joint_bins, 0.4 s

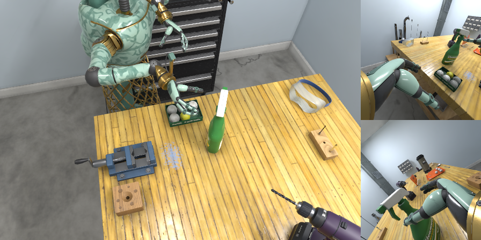R joints 117 58 75 102 27 64 -16, 568 -277 229, 93 31 -18, 32 -95 -1, 78, tips 13 -6 104, 18 84 105, 3 85 105. L joints 144 28 83 141 76 66 -8, 317 -32 168, 25 -75 -61, -91 -39 11, 81, tips 13 10 103, 18 -89 104, 3 -89 105. Torso joints 632. Camera 809 -797 936, -29 49 -82, 86 52 1

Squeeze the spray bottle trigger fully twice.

147 137 129 138 158 140 97 246 128 128 128 128 128 128 128 128 128 127 128 127 128 127 128 128 255 128 128 128 128 128 128 128 128 128 128
